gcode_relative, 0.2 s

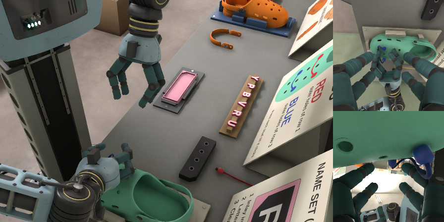R 415 -58 115, -54 71 -46, -75 -65 -12, 41, tips 19 -29 132, 19 28 131, -19 26 131, -19 -26 131. L 390 29 226, 16 -36 -92, 92 40 0, 45, tips 19 30 131, 19 -31 131, -19 -30 131, -19 30 131. Base. Camera 853 -295 718, -53 48 -69, 67 74 0

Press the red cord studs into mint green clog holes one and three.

T1 G91 G1 X11.0 Y-6.7 Z27.3 A-2.8 B-1.8 C-2.1 S45.2
T1 M100 (thumb) -0.4 0.9 -0.8
T1 M100 (index) 0.0 -3.9 0.0
T2 G91 G1 X25.8 Y18.3 Z-7.6 A2.3 B1.1 C10.7 S44.7
